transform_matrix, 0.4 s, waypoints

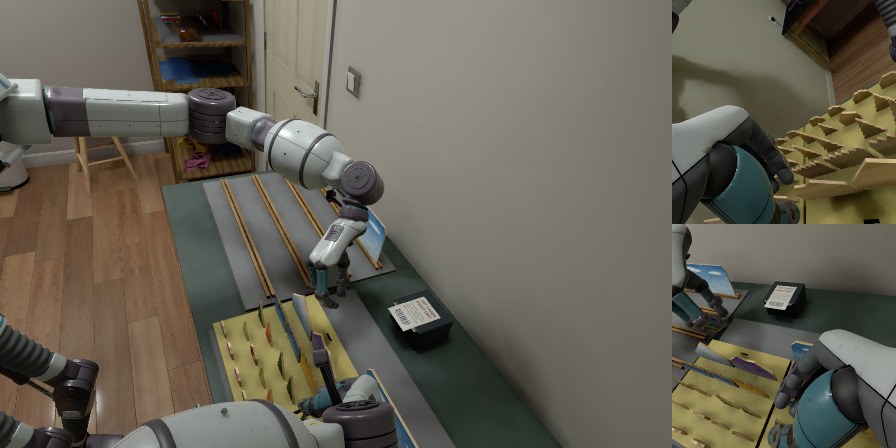R 747 -278 229, -53 39 -76, 82 45 -34, 19, tips 21 38 153, 30 78 154, 6 78 154. L 803 -23 205, 19 -31 -93, 71 69 -9, 21, tips 21 -37 153, 29 -79 155, 6 -78 154. Base. Camera 684 -618 881, 13 77 -62, 99 -10 9
right matrix: -0.211 0.822 -0.529 0.747 0.802 0.455 0.387 -0.278 0.559 -0.343 -0.755 0.229; gripper: 0.019; thumb: 0.021 0.038 0.153; index: 0.030 0.078 0.154; middle: 0.006 0.078 0.154
left matrix: -0.675 0.714 0.186 0.803 0.650 0.695 -0.308 -0.023 -0.349 -0.087 -0.933 0.205; gripper: 0.021; thumb: 0.021 -0.037 0.153; index: 0.029 -0.079 0.155; middle: 0.006 -0.078 0.154
base: 0.000 0.000 0.000

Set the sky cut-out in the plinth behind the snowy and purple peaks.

right matrix: -0.211 0.822 -0.530 0.747 0.802 0.455 0.386 -0.278 0.558 -0.343 -0.755 0.229; thumb: 0.022 0.038 0.154; middle: 0.006 0.078 0.155
left matrix: -0.939 0.172 0.296 0.836 0.135 0.981 -0.142 0.069 -0.315 -0.094 -0.945 0.207; index: 0.029 -0.078 0.155
